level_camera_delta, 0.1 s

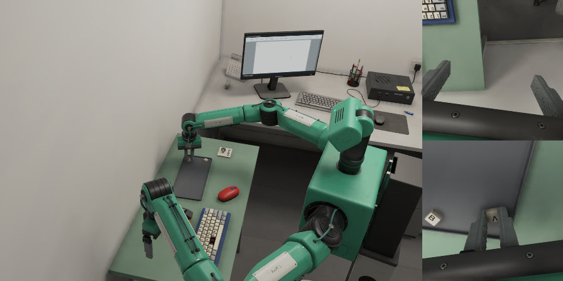R -54 1295 1607, 1 100 0, -99 1 -17, 15. L -118 1044 882, 0 100 0, -43 0 -90, 110. Base. Camera 1317, 2 59 81, 100 -4 0

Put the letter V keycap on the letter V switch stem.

R500482497500499500485 L500500500 B500500500
